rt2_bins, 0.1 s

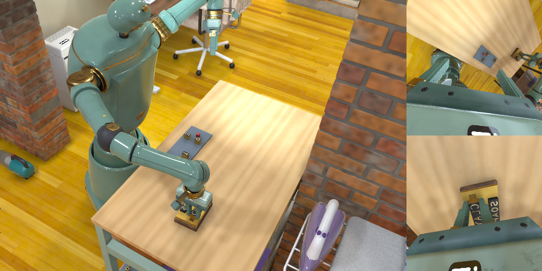R 652 -379 48, 2 0 -100, -100 -4 -2, 23. L 411 185 310, 22 -31 -92, 35 -86 37, 110. Base. Camera 1021 -1075 1185, -32 64 -70, 87 49 4

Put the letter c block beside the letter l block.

0 128 128 126 128 128 128 254 128 128 128 128 128 128 0 128 128 128
